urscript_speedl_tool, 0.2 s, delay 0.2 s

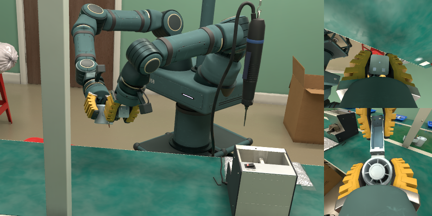R -128 490 1125, 42 34 -85, -84 -22 -50, 51. L -83 457 1044, -30 92 25, -89 -18 -42, 27. Camera 615, 3 38 93, 100 -7 0

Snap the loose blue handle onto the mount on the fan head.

speedl(in_tool([0.000, 0.000, 0.000, 0.00, 0.00, 0.00]), a=5) # right
rq_move(133) # right
speedl(in_tool([-0.017, -0.002, 0.012, 0.00, 0.01, -0.02]), a=5) # left
rq_move(240) # left
